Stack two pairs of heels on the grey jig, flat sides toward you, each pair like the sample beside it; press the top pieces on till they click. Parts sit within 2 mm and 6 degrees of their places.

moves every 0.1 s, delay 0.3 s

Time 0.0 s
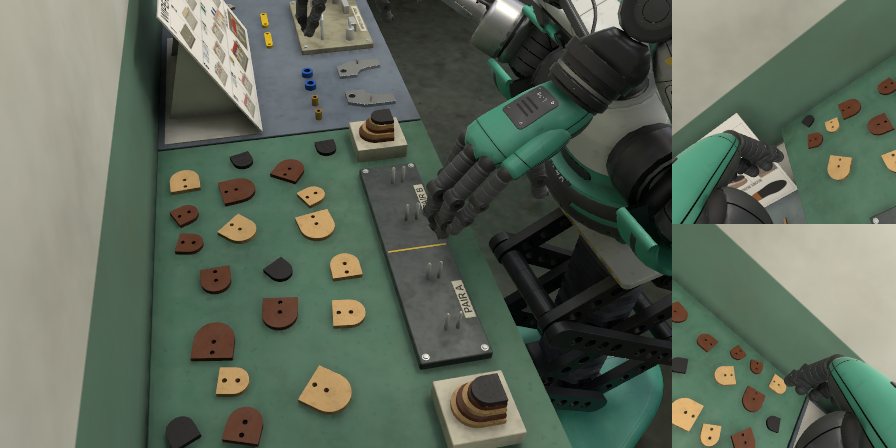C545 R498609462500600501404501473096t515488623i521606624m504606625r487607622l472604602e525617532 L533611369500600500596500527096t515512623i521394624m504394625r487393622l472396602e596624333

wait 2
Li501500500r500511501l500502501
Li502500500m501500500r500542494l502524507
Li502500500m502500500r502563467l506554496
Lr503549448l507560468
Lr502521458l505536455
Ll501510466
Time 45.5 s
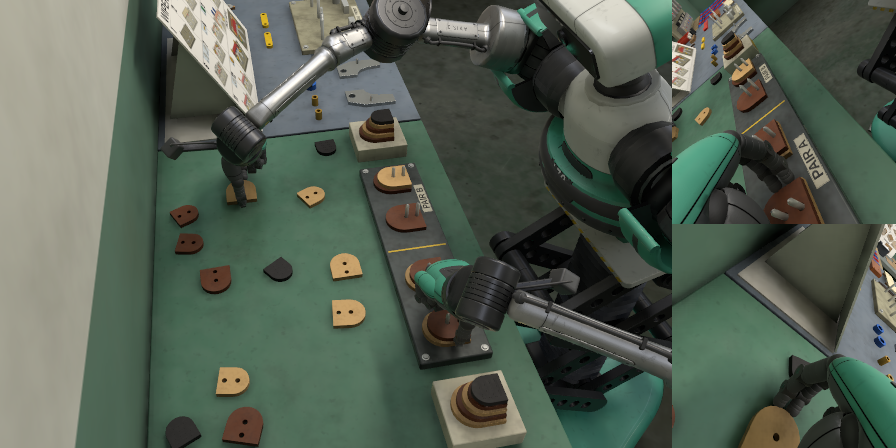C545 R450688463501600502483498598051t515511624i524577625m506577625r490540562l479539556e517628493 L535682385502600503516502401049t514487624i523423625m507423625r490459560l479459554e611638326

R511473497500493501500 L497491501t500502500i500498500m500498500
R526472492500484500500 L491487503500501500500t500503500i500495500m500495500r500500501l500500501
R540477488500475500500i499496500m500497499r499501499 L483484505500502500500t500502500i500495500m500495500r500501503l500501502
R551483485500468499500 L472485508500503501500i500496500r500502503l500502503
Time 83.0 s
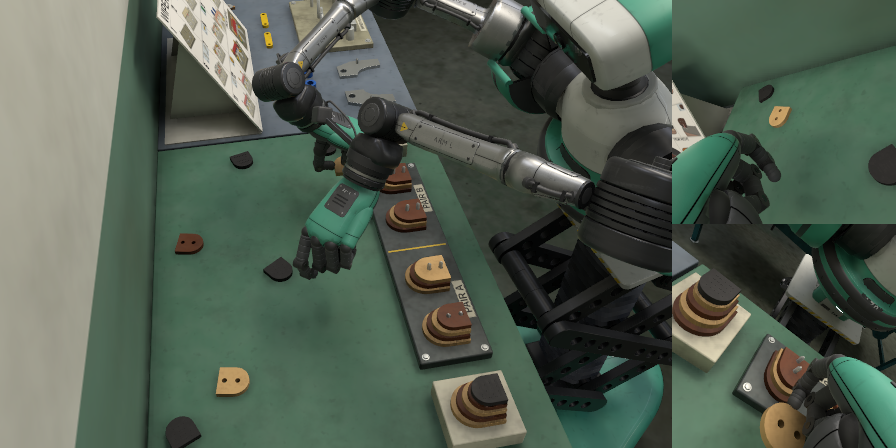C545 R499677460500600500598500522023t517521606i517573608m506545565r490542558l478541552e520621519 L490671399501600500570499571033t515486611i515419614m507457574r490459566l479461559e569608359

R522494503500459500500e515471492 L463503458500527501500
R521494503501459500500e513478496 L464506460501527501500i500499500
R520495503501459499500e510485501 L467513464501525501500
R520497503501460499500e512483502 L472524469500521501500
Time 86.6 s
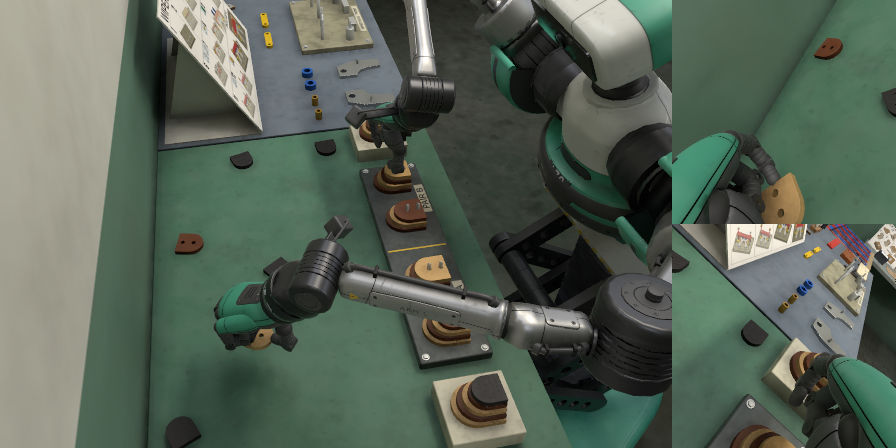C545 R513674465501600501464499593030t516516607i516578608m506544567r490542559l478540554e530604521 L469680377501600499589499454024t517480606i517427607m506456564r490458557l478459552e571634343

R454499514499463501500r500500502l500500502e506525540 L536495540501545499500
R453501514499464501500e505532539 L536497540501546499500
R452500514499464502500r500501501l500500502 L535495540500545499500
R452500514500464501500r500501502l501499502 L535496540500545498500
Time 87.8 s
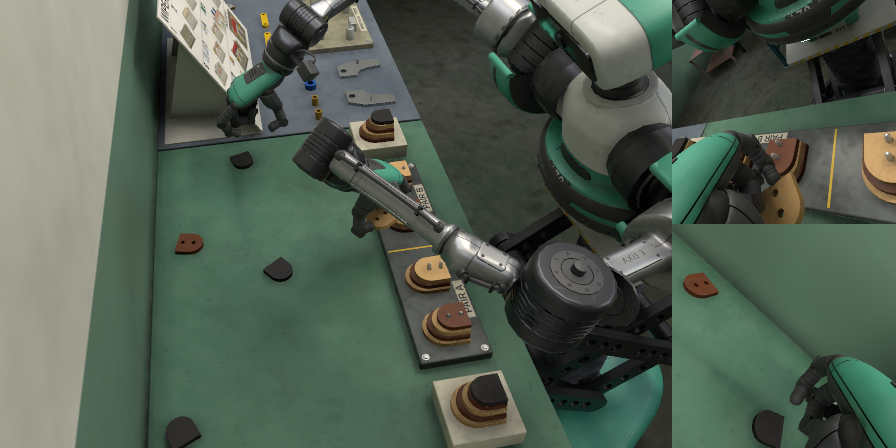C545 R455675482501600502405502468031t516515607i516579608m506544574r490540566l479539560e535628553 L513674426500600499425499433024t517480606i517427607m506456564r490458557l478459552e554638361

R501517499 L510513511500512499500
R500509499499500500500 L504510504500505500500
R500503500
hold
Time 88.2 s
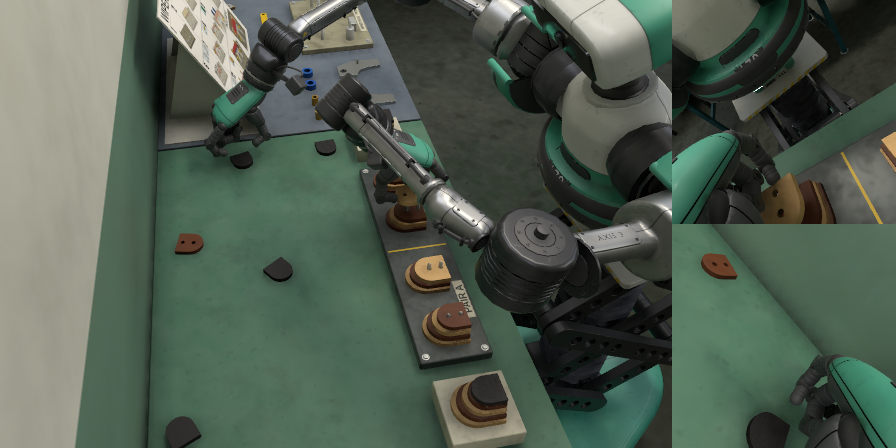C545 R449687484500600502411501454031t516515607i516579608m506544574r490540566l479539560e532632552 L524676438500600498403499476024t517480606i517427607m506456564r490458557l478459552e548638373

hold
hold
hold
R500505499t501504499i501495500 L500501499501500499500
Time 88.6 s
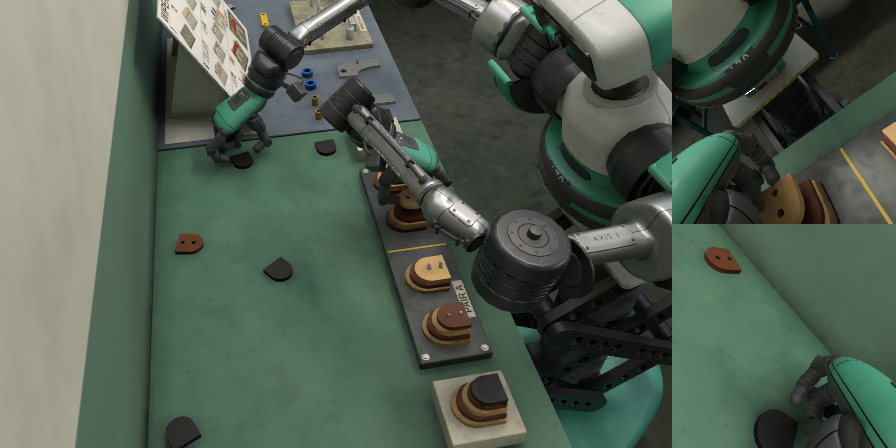C545 R449689484500600501411501454031t516515607i516579608m506544574r490540566l479539560e532633553 L525678439500600498402499481024t517480606i517427607m506456564r490458557l478459552e548639374

R500509499 L500502498
R500510499i501495500 L500505498501500500500
R500507500t500504500i500495500 L501507500
R500504500t500504500i500495500 L501507500
Ri500495500 L500506500
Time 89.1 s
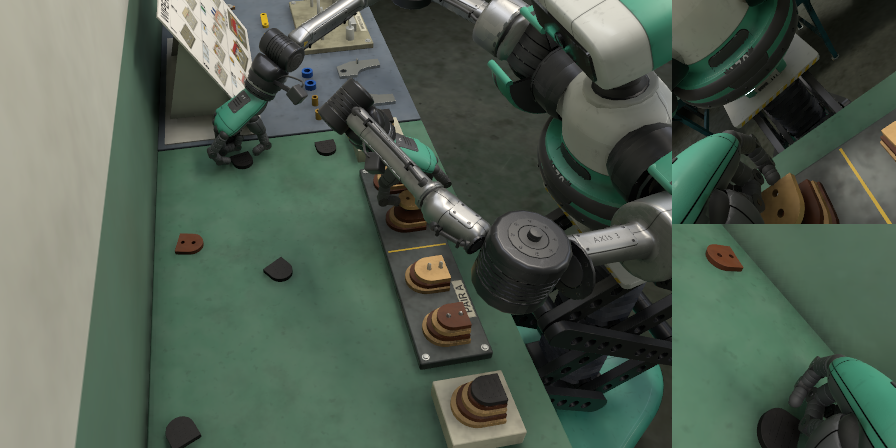C545 R449691484500600501411501454027t516518607i516575608m506544574r490540566l479539560e532634552 L525679439501600499402501481024t517480606i517427607m506456564r490458557l478459552e548640373

Rt500499500i500499500 L500505500
Rt500501499i500497499m500500498r500500498l500500498 L500504500
Rt500502499m500500497r500500497 L500502500
Rt501504499i501496499m500500497l501500497
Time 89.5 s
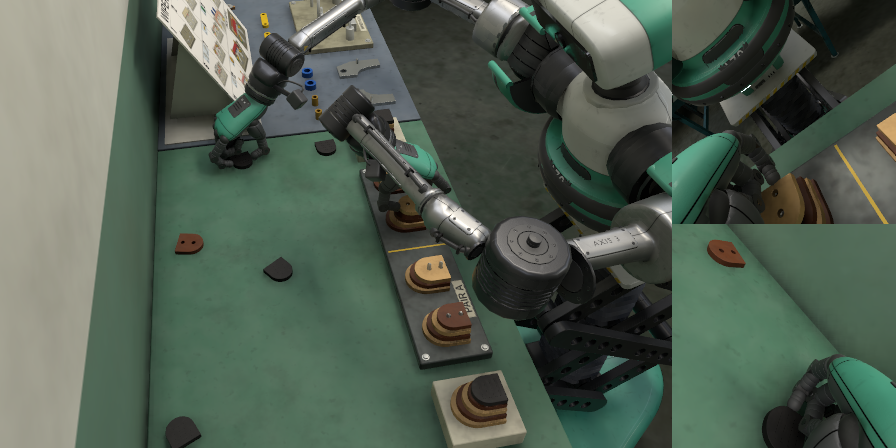C545 R449693484500600500411500454021t516521607i517571608m506544574r490540566l479539560e532634552 L525682439500600500402500481024t516480606i517427607m506456564r490458557l478459552e548642373

Rm500500497r500500497
Rt500503499m500500497r500500497l501501497
Lt500497499i500503499
R501497500i500495499m500500497r500500497l500500498 Lt500499500i500501500
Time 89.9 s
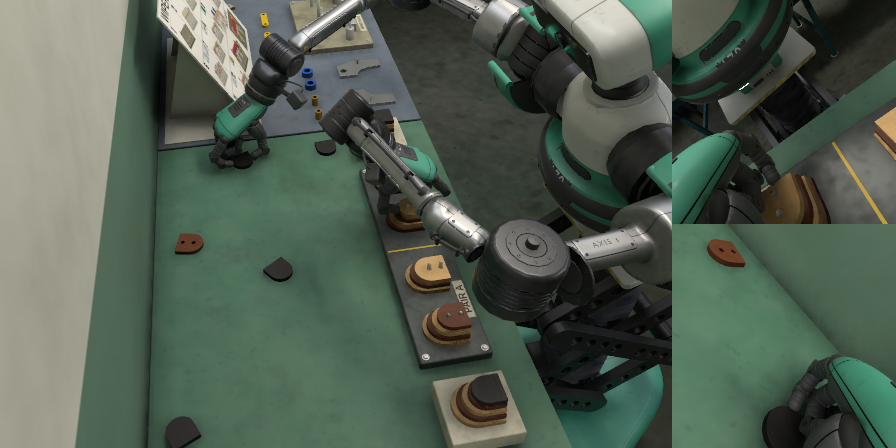C545 R449693484500600501411500454021t516521606i517571607m506544571r490540564l479539557e532634552 L525683439500600500402500481024t517480606i517427607m506456564r490458557l478459552e548642373

R501492500m500500497l500500498 L500498500t500501500i500499500
R502483500500501500500e503492500 L499491500500499500500t500502500i500499500e501493500
R506477499500504500500m500501498r499501499l500501499 L497484499500496500500t498502500i500498500e501489500
R516474495500511500500 L489480495500486500500t500503500i500498500
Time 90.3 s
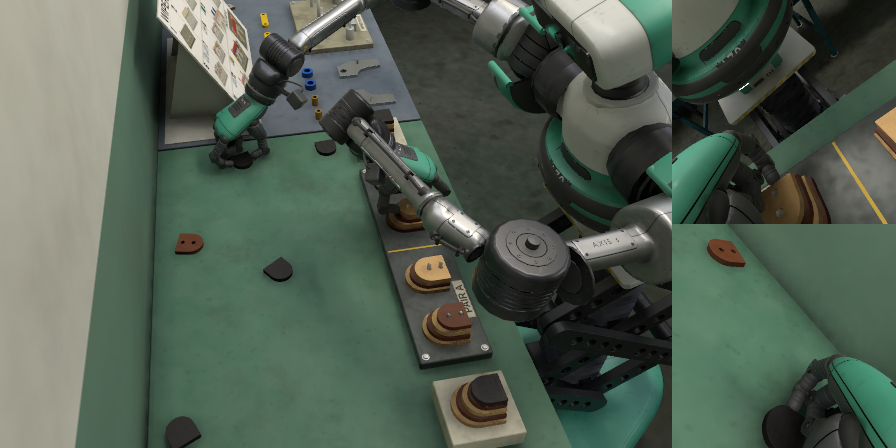C545 R449693484500600501411501454021t517522606i517571607m506544568r491540560l479540554e532634552 L525683439500600500402500481024t517480606i517426608m506456564r490458557l478459552e548642373

R526478492500518500500 L481480490500476500500t499505502i499496502m500501502r500500502l500500502
R535482489500526500500r500501499l500501499 L471485485500466500500t500504502m500501506r500500503
R542488488501532499500 L466493484500460500500m500500506r500500504l501502503e510496481
R546491487501535499500 L464498483501457500500m500500506r500500503l501502503e511496479
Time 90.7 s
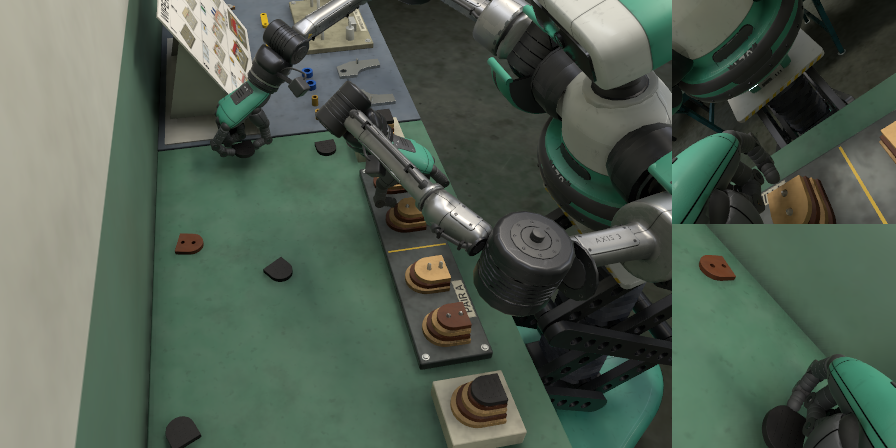C545 R452685483500600500408500461021t517522606i517571607m506545565r490540559l479540553e534631553 L523678438500600500404500472028t516482607i517424608m506456564r490458557l478459552e549639372

R548493487500536499500 L464498483500457501500m500500504l500500503e512497479
R548494487500536499500 L463499483500457501500m500500503r500500502l500500502e512498480
R548494487501536499500e490476471 L463499483500457501500r500500502l500500502e512496482
R548494486501536499500e489475466 L463499482500457501500e512495483
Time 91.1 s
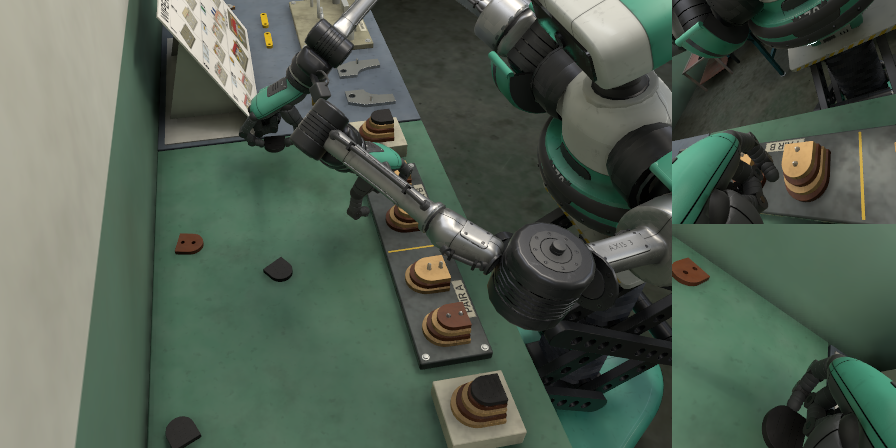C545 R468679478500600500400500502021t517522606i517571607m506545565r490541558l478541552e535625553 L509674432501600500432500427033t516486608i516421610m506456571r490458562l479460556e552637365

R548493486501536499500e489477464 L464498483500457501500r500501501e512494485
R549493486500536499500e490481463 L463498483500457501500r500501501l501501501e511491488
R549494486500535498500e493481463 L463500484500457501500e509489492
R547496487500535498500e499476462 L464506484500457501500r500501501e506490494
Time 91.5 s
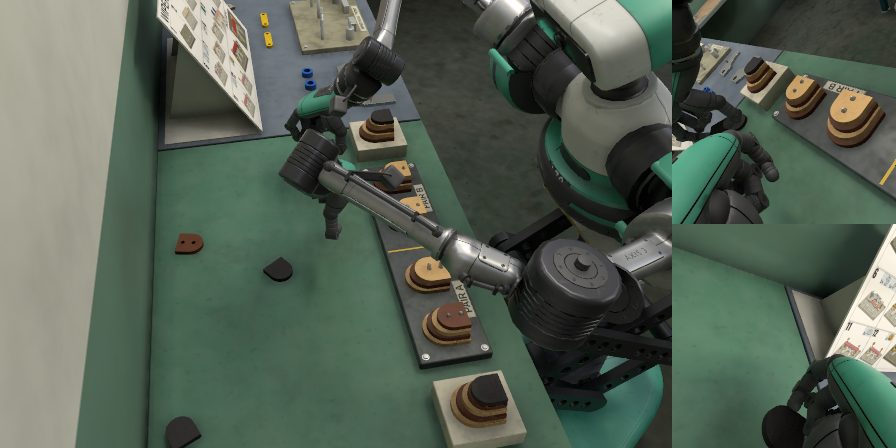C545 R488676473500600499414500551021t517522606i517571607m506545565r490541558l478541552e532616542 L494673425501600500487500401033t516486609i516421610m506456574r490458564l478460559e556636358

R544497487500534499500e502478465 L466512485499460502500e505491498
R539502489500529499500e500487472 L476525489499471502500e501498499
R531506492500522498500e498496480 L487536495500484501500e499506498
R519510495500514498500e497500487 L494535499500494501500
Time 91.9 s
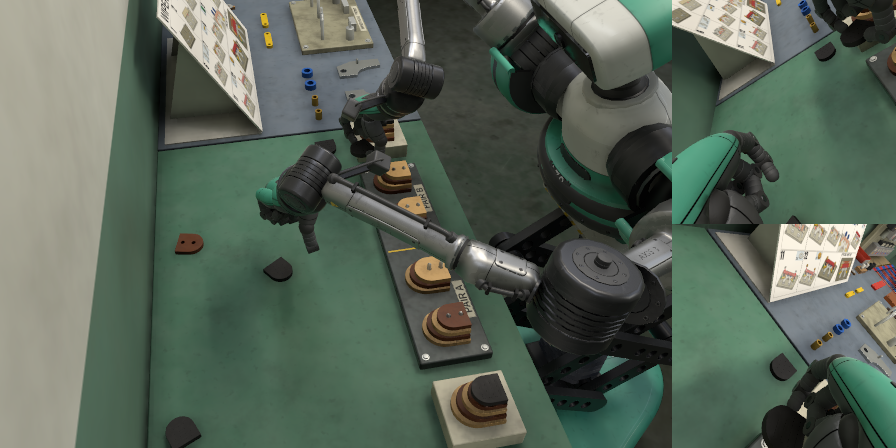C545 R507674467500600499450501586021t517522606i517571607m506545565r490541558l478541552e529608528 L479674418501600500547499412033t516486609i516421610m506456574r490459565l479461560e560632355

R510511497500508498500 L498525500499498501500
R504507499 L500511501
hold
L501500500
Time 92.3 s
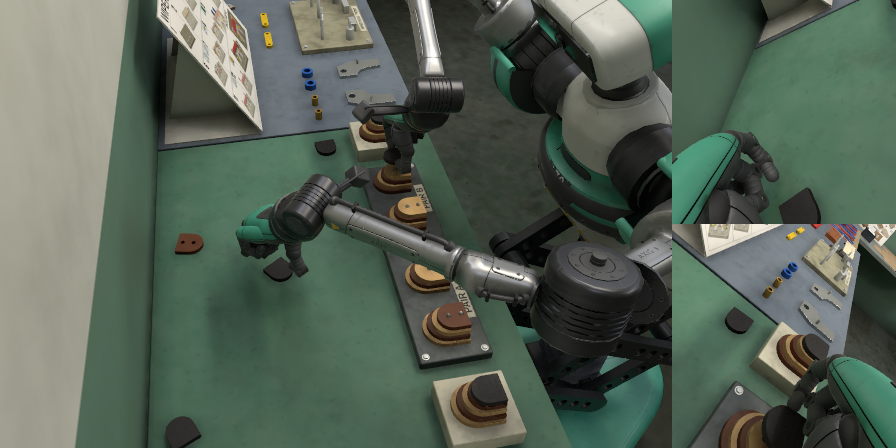C545 R520676464499600499480501598021t517522606i517571607m506545565r490541558l478541552e529604519 L472686415501600500570500429033t516486609i516421610m506456574r490460566l479461560e559633355

hold
hold
hold
R500501499 L501506499t501494498i501504498
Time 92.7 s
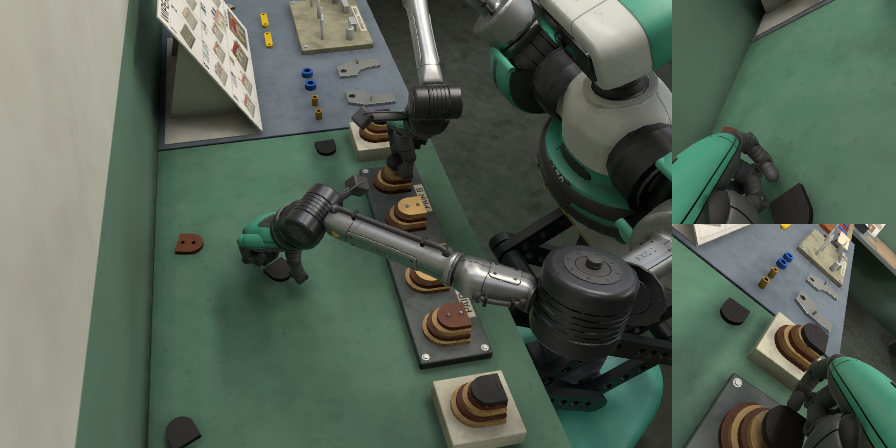C545 R521678464500600499483501599021t517522606i517571607m506545565r490541558l478541552e529605518 L472689415500600499570500429033t516486609i516421610m506456574r490460566l479461560e559634355

R500503498 L501512499501501500500
R501505498501500500500 L501513499
R501506499 L500508499t500496499i500505499
R500506500 L500504500i500505500
R500506501 Lt500497500i500505500
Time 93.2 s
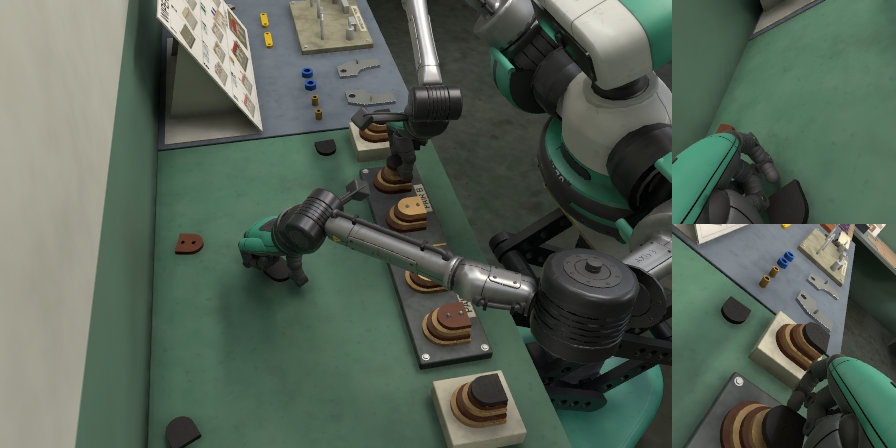C545 R521678463500600499483501599021t517522606i517571607m506545565r490541558l478541552e528605517 L472692414500600500570500428027t516482607i516424608m506456574r490460566l479461560e559636354

R500506500 Lt500501500i500501500
R500506500 Lt500498499i500502499m500500498r500500498l500499498
R500506500 Lm500500497r500500497l501500497
R500505500 Lt501496499i501504499m500500497r500500497l501500497
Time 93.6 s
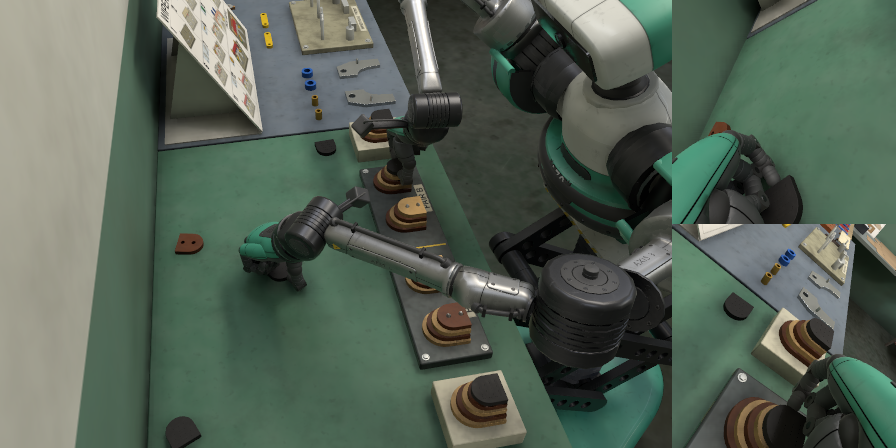C545 R521681463500600500483500599021t517522606i517571607m506545565r490541558l478541552e527606516 L472693414500600501570501428022t516479606i517428607m506456574r490460566l479461560e559637354

R500502500 Lm500500497r500500497l500500497
R500499500 Lm500500497r500500497
R500497500 Lt500497500i500504500m500500497r500500497l500500498
R500495500 Lm500500497l501499498
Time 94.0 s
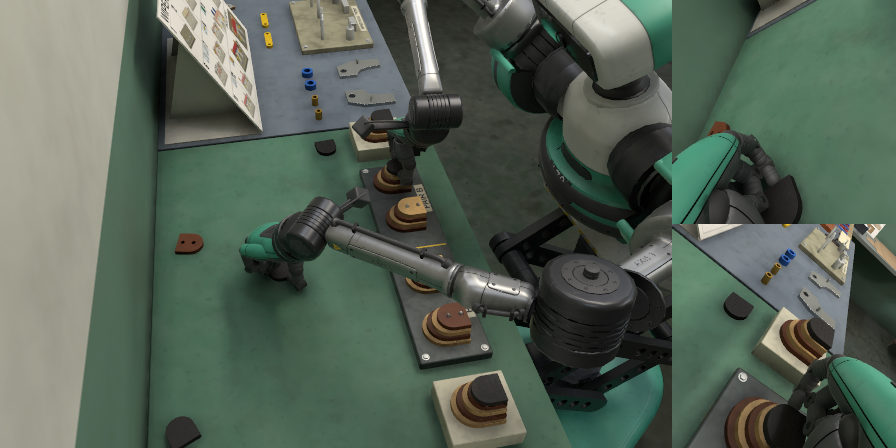C545 R521681463500600500483500599021t517522606i517571606m506545565r490541558l478541552e527606516 L472693414500600501570501428022t516479606i517428607m506456571r490460563l479461557e559637354

hold
Lm500500497r500499499l500499499
hold
hold
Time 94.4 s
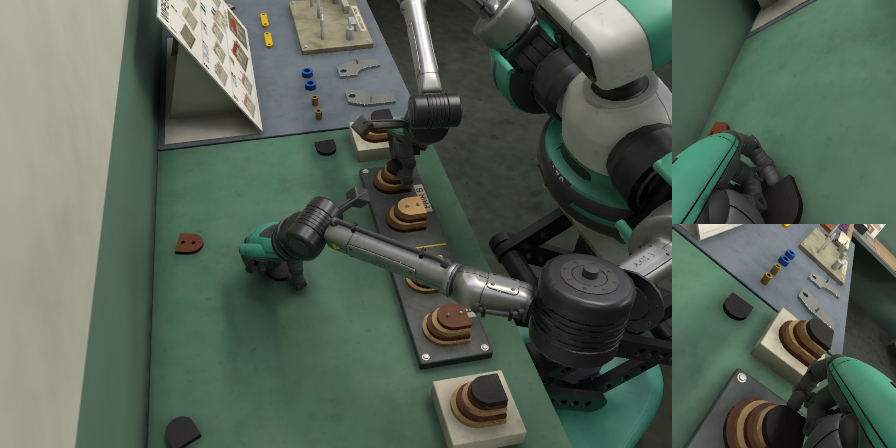C545 R521680463501600500483500599021t517522607i517571607m506545565r490541558l478541552e527606516 L472693414500600500570500428021t517479606i517428607m506456567r490460559l479461554e559637354

R500498500t500501499i501497499 L501496499m500499500r500499499l500499499
R500497499t500500501i500499500 L501489499
R498491499500499500500t500499500i500501500 L505478498500504500500
R494485497500496500500t500498500i500502500 L511472495500510500500
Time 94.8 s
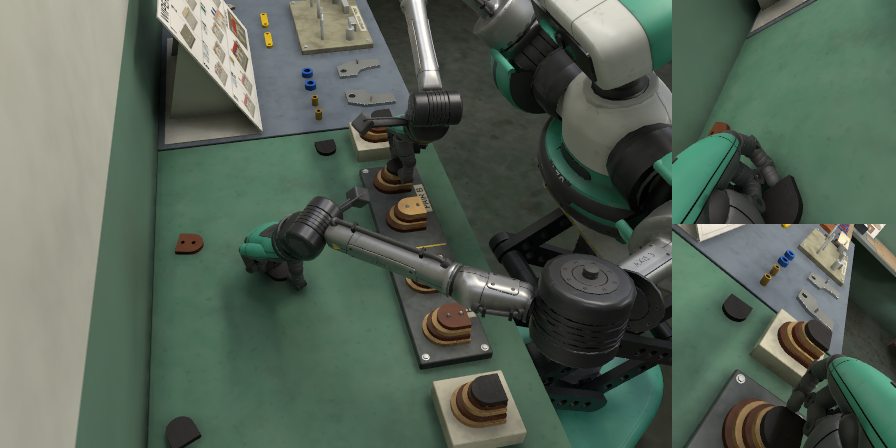C545 R521680463500600500483500599021t517522607i517571608m506545565r490541558l478541552e528606517 L472693414500600500570501428021t517479606i517428607m506456564r490459559l479460553e559637354

R480480491499490500500t500497500i500504500m500500501r500500501l500500501e503496500 L522473490500521499500
R464480484499483500500t498492503i498509502m500499505r500499504l500500503e501498497 L531479485500531499500e510503488
R449487478499476499500t498492504i498508504m500500506l500500503e496504493 L538487481500538499500e510507488
R440495475499471499500m500500506l501498504e492508491 L542491479500541499500e509508489
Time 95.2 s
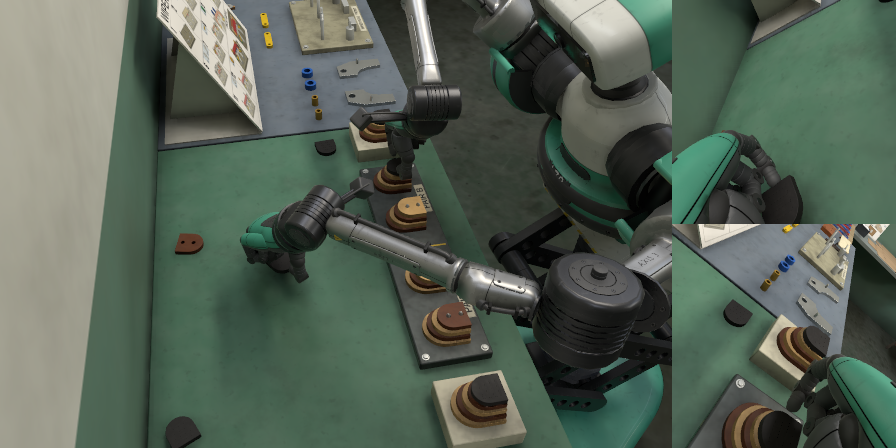C545 R520676463501600500481501598022t517521607i517571608m506545565r490541558l478541552e528605517 L474686413500600500565500424022t517479607i517428608m506455565r490458558l478459552e561635352

R436499474498469500500m500499504r500500502l500499502e491510490 L544493479500543498500e507508492
R436500473498469500500m500499503r500500502l500500502e491512490 L544493480500544498500e505505495
R436501473498469500500r500500502l500500502e490514488 L545494480500544498500e504503496
R435501473498469500500m500500501r500500502e490515487 L544494479500544498500e504501496
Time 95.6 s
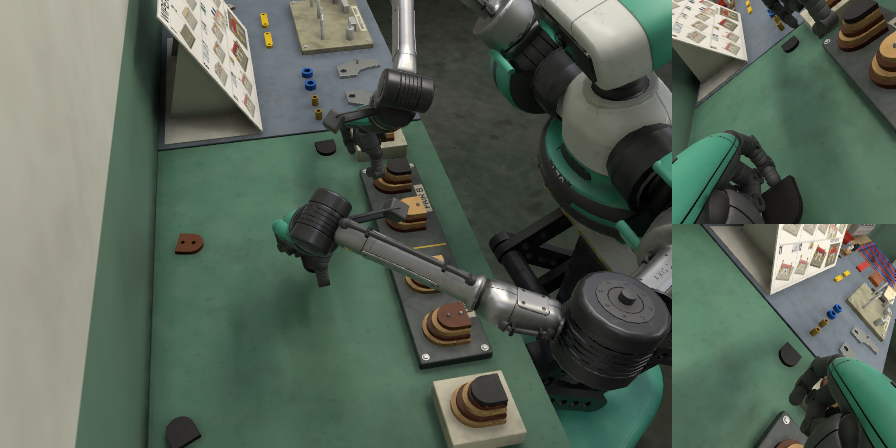C545 R500670455503600498451503587035t515513610i515581611m506545571r490540561l478541556e527606514 L489679406500600500521500402022t517479607i517428608m506455565r490458558l478459552e565638347

R435500473498469500500r500500502e490516484 L544493479500544498500e505500496
R436502473498469500500r500500502l500499501 L544493479499543498500e506500495
R436506473498470500500 L544493479499543498500e509499493
R440514475498472500500 L543495480499543498500e510494493
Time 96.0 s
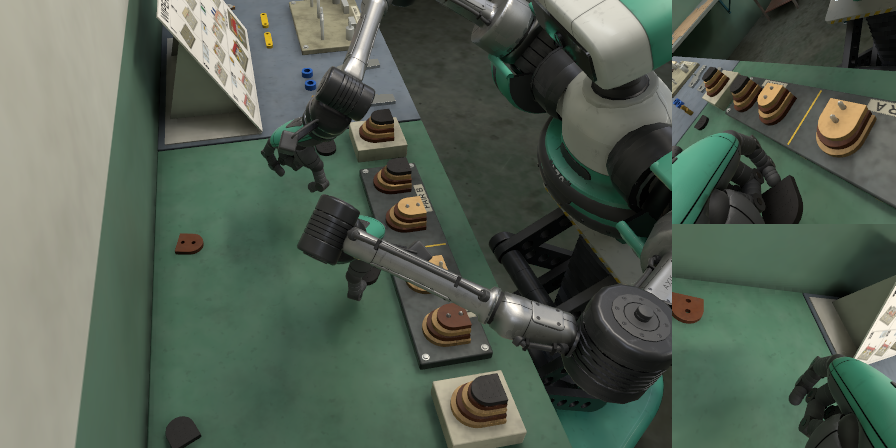C545 R474670444506600498419506558035t515512611i515581612m506543574r490540564l478540558e523611509 L507676398500600500460500408022t517479607i517428608m506455565r490458558l478459552e568639344

R456527482499479501500l501500501 L538500482499538499500e513484493
R475536490499488502500 L532504485499532499500e516476494
R490535496499495502500 L523509490499521498500e510483497
R497524499 L513511495499512499500e505491499
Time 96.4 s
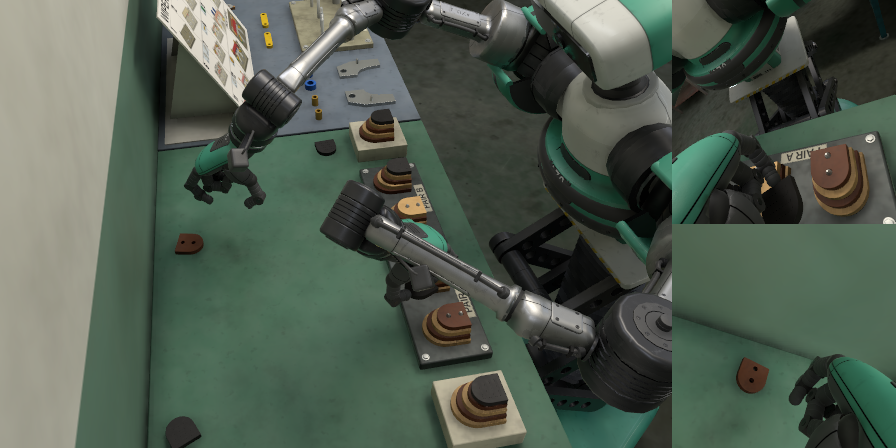C545 R446674432510599500402510516035t515512611i515581612m506543574r490540566l478539559e518625495 L527674388501600499411500455022t517479607i517428608m506455565r490458558l478459552e574636340

R500515499 L505510498e501497500
hold
L501501500500500499500
hold
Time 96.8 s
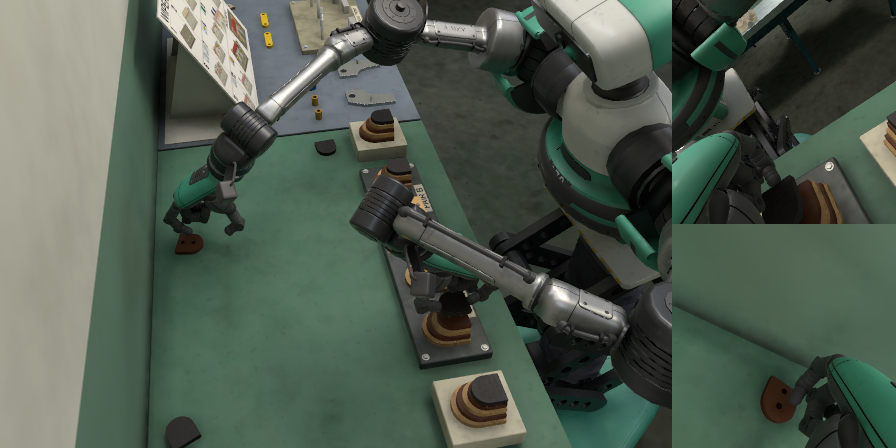C545 R442686430509600501401509509035t515512611i515581612m506543574r490540566l479539560e516630494 L535677384501600498402500479022t517479607i517428608m506455565r490458558l478459552e577632339

hold
hold
R500502500 L500501500
R501504500500500499500 L500503499500501500500
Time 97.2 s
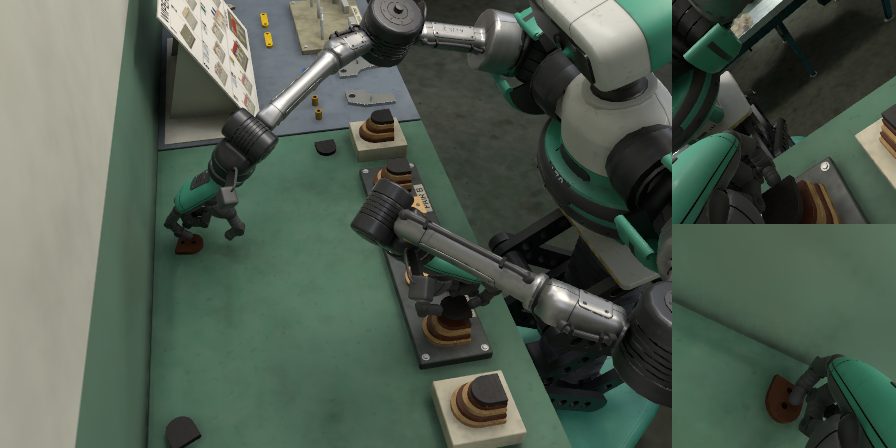C545 R441687430508600500401508509035t515512611i515581612m506543574r490540566l479539560e516630494 L535678384501600498402501480022t517479607i517428608m506455565r490458558l478459552e577631339

R501505500 L500505499
R502505500 L501506500
R506503501 L501506500
R512502503 L500506500
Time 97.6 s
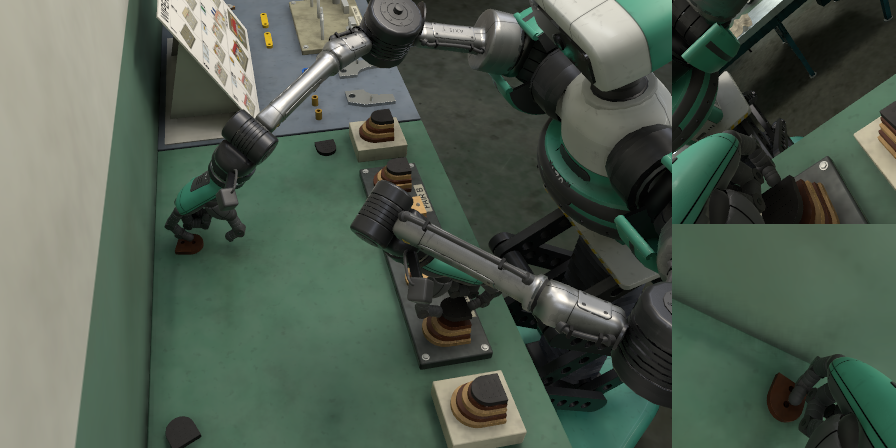C545 R441688430509600500401509509035t515512611i515581612m506543574r490540566l479539560e516631494 L535679384502600498402501481022t517479607i517428608m506455565r490458558l478459552e577631339

R515501504 L500506500
R515500503i500501501 L500506500
R507496501500499500500
R497492501500499501500
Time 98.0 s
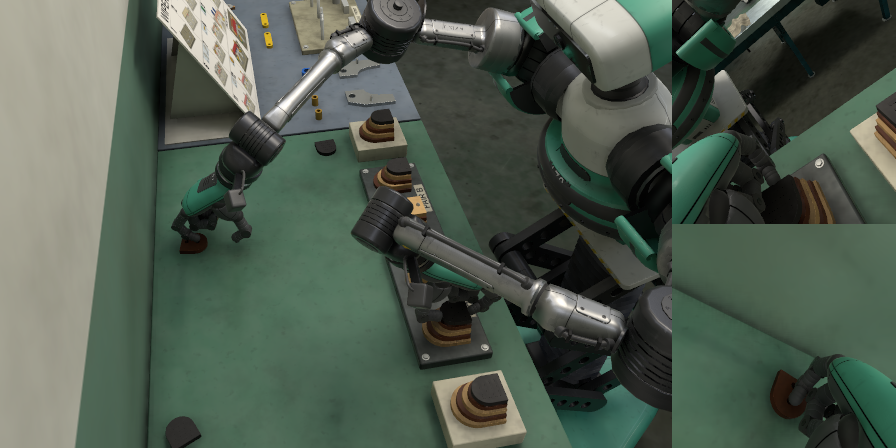C545 R445689431509600500401509509035t515512611i515580611m506543574r490540566l479539560e516630496 L535681384501600498402501481022t517478606i517428607m506455565r490458558l478459552e577632339

R485493500500498504500 L500502500
R477498499500496506500 L500498501
R479503499500496506500 L500496501
R486504500500498504500 L501495500
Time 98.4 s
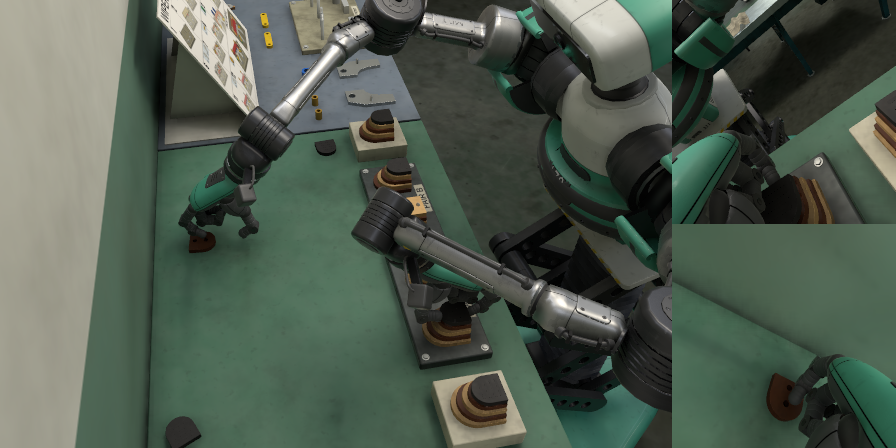C545 R446687432507600500401507508035t515512611i515581612m506543574r490540566l479539560e516628500 L535682384501600498402500481022t517478605i517428607m506455565r490458558l478459552e577633339

L501496500
R499500501500500501500 Li501505498r499499499
L500498501t500496499i501506498
Li501505498
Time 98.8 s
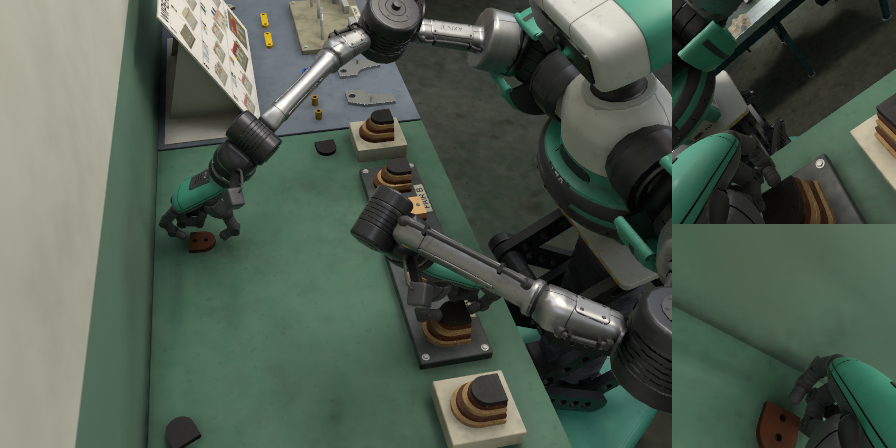C545 R438688431501600501400501503035t515512611i515581612m506543574r490540566l479539560e516630497 L535680384501600498402501481022t517479607i517428608m506455565r490458558l478459552e577632339

R500499500
L500500500
L500501500499500499500
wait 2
Lt500497499i500504499
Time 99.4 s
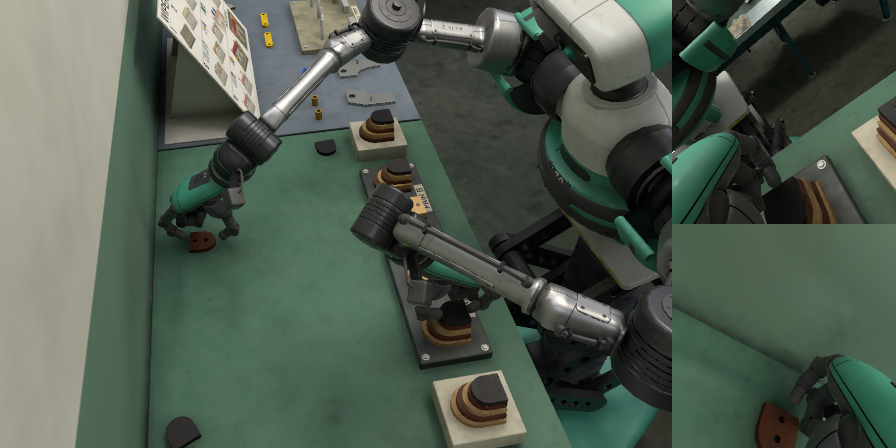C545 R438688431500600501400500503035t515512611i515581612m506543574r490540566l479539560e516630497 L535680384501600498402501481022t517479607i517429608m506455565r490457557l478459552e577632339

Lt500499500i500501500
Lt500501500i500499500
Lt500502500
Lt500503500i500498500
Lt500503500i500497500
Lt499505502i499494501m500500501r500501501l500501501
Lt499505502i499494502m500501505r500502503l500501504
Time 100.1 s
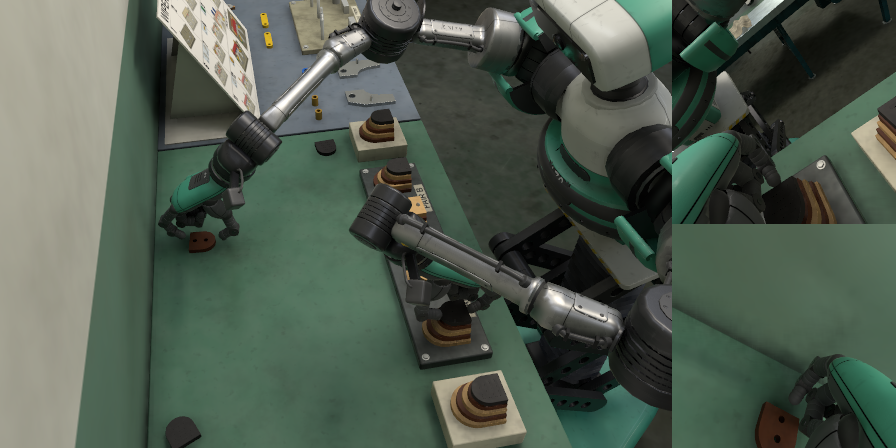C545 R438688431500600501400500503035t515512611i515581612m506543574r490540566l479539560e516630497 L535680384502600497402502481023t517479607i517428608m506455565r490457557l478459552e577632339

Lm500500506r501503504
Lm500500506r500501506l500500503
Lm500500504
L501497500m500501503r500499503l500500502
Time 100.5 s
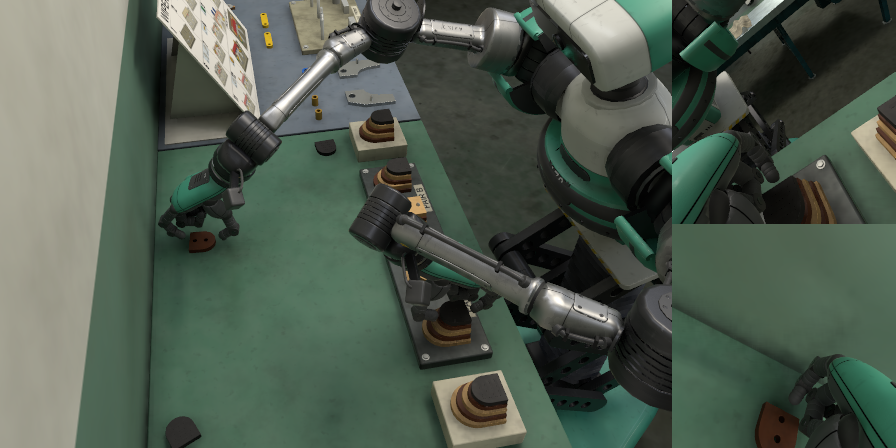C545 R438688431500600501400500503035t515512611i515581612m506543574r490540566l479539560e516630497 L535680384502600497402502481031t516485608i516422609m506456567r490459558l478460554e577632339

L501494500r500500502
L500491500
L500491500r500500501l501500501
hold
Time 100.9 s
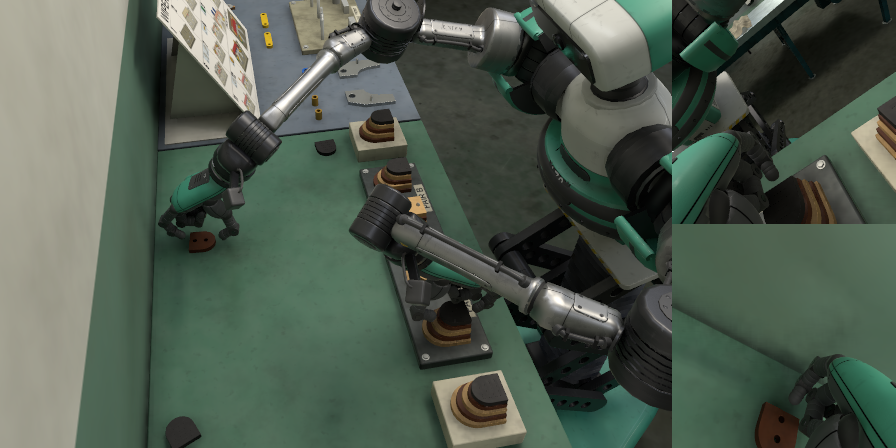C545 R438688431500600501400500503035t515512611i515581612m506543574r490540566l479539560e516630497 L535680384502600497402502481033t516486609i516420610m506456573r490460564l478460557e577632339

Ll501501501
hold
hold
L500499501t501494498i501506498
